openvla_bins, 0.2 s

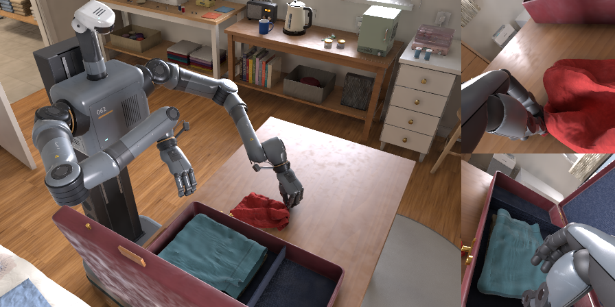R -145 105 1245, 5 83 56, 52 46 -72, 36, tips 17 20 123, 26 73 125, 6 73 124, -15 73 121. L 212 189 1433, 2 78 62, -63 -48 62, 0, tips 16 -44 124, 24 -51 125, 6 -49 125, -13 -48 121. Base. Camera 1054, -2 -79 -62

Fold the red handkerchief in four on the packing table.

128 128 128 128 128 128 95 128 128 128 128 128 128 128 128 128 128 128 128 128 128 128 128 128 128 0 129 121 122 127 132 125 128 130 126 128 128 128 128 128 128
